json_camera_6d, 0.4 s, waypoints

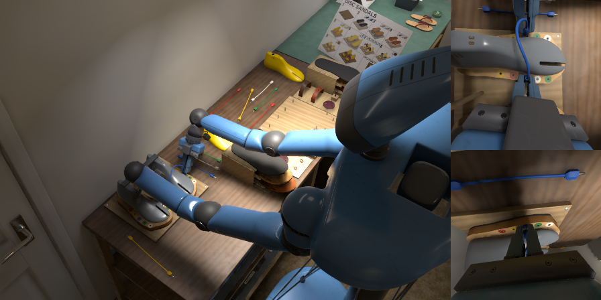R -161 76 1810, -26 91 33, 87 37 -33, 11. L -233 149 1745, 36 32 87, 69 54 -49, 11. Base. Camera 2285, 0 -67 -75
{"right": {"position": [-0.161, 0.076, 1.810], "rotation": [0.420, -0.203, 0.885, 0.869, 0.370, -0.328], "gripper": 0.011}, "left": {"position": [-0.233, 0.149, 1.745], "rotation": [0.625, -0.780, 0.029, 0.690, 0.535, -0.487], "gripper": 0.011}, "base": [0.000, 0.000, 0.000]}

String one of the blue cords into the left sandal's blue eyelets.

{"right": {"position": [-0.161, 0.082, 1.816], "rotation": [0.423, -0.208, 0.882, 0.869, 0.370, -0.329], "gripper": 0.000}, "left": {"position": [-0.234, 0.153, 1.750], "rotation": [0.626, -0.779, 0.032, 0.690, 0.534, -0.489], "gripper": 0.000}, "base": [0.000, 0.000, 0.000]}
